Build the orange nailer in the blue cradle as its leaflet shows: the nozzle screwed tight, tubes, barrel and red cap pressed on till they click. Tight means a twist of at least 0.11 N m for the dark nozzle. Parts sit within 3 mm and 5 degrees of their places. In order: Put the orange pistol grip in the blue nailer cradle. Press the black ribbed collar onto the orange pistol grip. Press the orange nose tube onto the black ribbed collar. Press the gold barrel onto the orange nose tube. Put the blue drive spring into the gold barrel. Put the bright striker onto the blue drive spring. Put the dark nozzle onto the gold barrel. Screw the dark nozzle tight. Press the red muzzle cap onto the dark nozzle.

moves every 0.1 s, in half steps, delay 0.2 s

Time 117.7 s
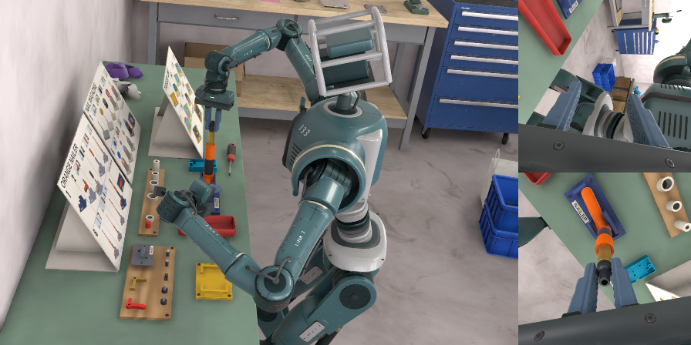C528 R488725733500600500404500529017e539661788 L496727636540536584541411519055e534730551

R500498500500496500500
R500496500500490500500
R500496500500484500500
R498496499500482500500
R498500499500488500500
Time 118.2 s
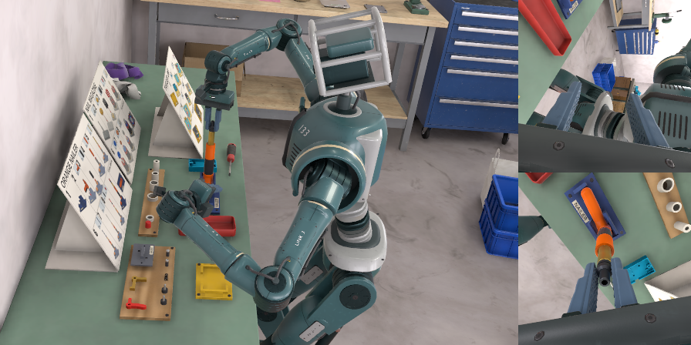C528 R488725733500600500403500522017e539661788 L496727636540536584541411519055e534730551

R500502500500496500512
hold
hold
hold
hold
hold
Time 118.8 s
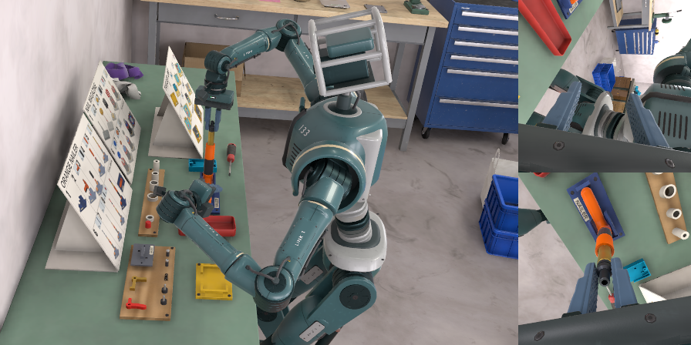C528 R487725733500600500402500517020e539661788 L496727636540536584541411519055e534730551

hold
hold
R500474500e506486494
R498450496e506476490
R486438477500498500500e490468475
R469446455500496500500
